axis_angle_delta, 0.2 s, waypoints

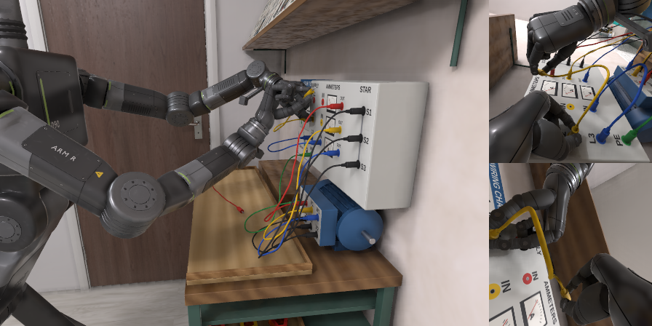R 655 -7 375, 91 -27 30, -9 59 80, 1, tips 15 35 124, 16 57 126, 7 45 63, -10 42 56, -22 42 51. L 696 108 300, 66 -20 -72, 0 97 -26, 0, tips 17 -36 124, 17 -57 126, 7 -44 66, -9 -40 59, -21 -40 54. Base. Camera 416 -754 418, 10 96 -28, 99 -11 -1

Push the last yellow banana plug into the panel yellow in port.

right position: 0.0 0.1 0.0; rotation: -0.46 0.89 0.05 0.2; gripper: 0.0; thumb: 0.2 1.1 -0.3; index: 0.2 -1.1 -0.4; middle: 0.0 0.0 0.0; ring: 0.0 0.0 0.0; little: 0.1 -0.1 0.1
left position: 0.8 0.4 0.0; rotation: 0.10 -0.59 0.80 1.0; thumb: 0.3 -3.6 -2.0; index: 0.7 3.7 -2.2; middle: 0.0 0.0 -0.2; ring: -0.1 -0.1 -0.2; little: 0.0 -0.1 -0.1
